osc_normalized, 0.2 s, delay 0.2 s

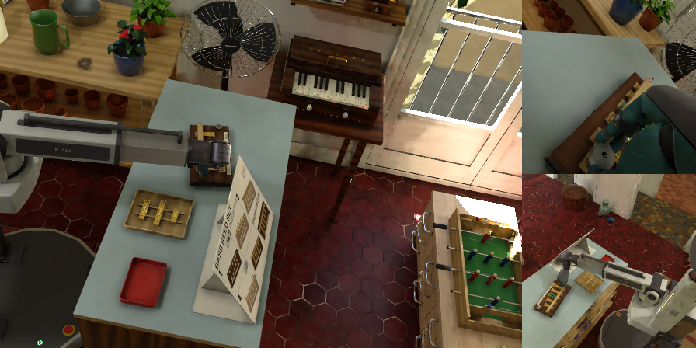R 667 119 71, 0 0 -100, -25 97 0, 21, tips 16 29 122, 24 64 123, 6 65 122, -8 29 65, -17 31 56. Base. Camera 588 -1172 1584, 14 64 -75, 99 -5 14

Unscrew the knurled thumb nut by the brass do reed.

[-0.001, -0.005, -0.005, 0.000, 0.003, -0.542, 0.47, 0.003, -0.006, 0.002, 0.003, 0.014, 0.002, 0.000, 0.011, 0.002, 0.000, 0.000, 0.000, 0.000, 0.000, 0.000, 0.000, 0.000, 0.000]
